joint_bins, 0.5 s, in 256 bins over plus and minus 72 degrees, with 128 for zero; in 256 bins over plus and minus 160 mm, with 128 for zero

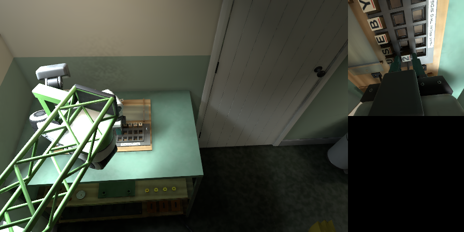R joints -80 74 106 114 -69 -83 30, 665 123 60, 0 0 -100, -92 -38 0, 33. Torso joints 499. Base. Camera -30 -364 1266, 59 14 -79, 31 -95 6

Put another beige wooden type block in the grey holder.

117 137 118 127 116 124 124 89 128 128 128 128
